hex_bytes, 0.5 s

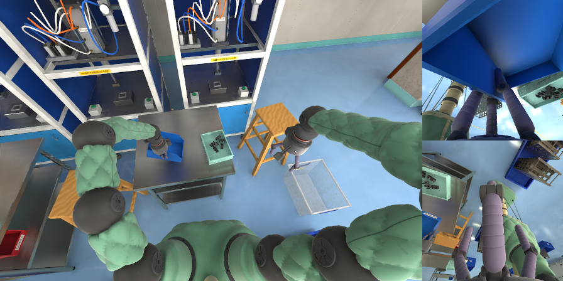R 306 627 341, 0 100 0, 93 0 -37, 102. L -276 896 498, 3 100 1, -1 -1 100, 9. Camera 1048, 0 83 56, 100 0 0

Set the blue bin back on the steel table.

7FD7F87FE800800800001A56748B1C7BD4A7648FFF
